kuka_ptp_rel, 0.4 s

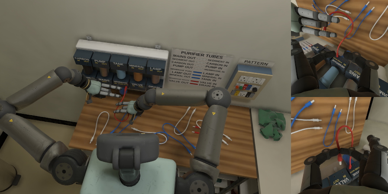R joints 109 14 -110 111 -45 -2 100, 484 111 230, 19 43 -88, -1 90 44, 0, tips 0 -11 129, 23 77 145, 0 7 132, -23 77 146. L joints 127 68 -122 113 -52 29 56, 522 238 310, 16 -57 -81, 3 82 -57, 17, tips 0 19 129, 23 -101 131, 0 -17 131, -23 -101 131. Torso joints 776. Base. Camera -131 -68 1329, 56 8 -83, 16 -99 2

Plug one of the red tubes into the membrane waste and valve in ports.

R: PTP_REL {A1 -4.56, A2 -5.87, A3 -3.17, A4 -18.89, A5 3.52, A6 6.78, A7 -9.23}
R: SET_thumb({thumb_x 0.0, thumb_y 5.1, thumb_z -5.0})
R: SET_middle({middle_x 0.0, middle_y -8.0, middle_z -9.0})
L: PTP_REL {A1 3.75, A2 13.84, A3 -0.08, A4 6.03, A5 -4.71, A6 4.75, A7 -2.99}
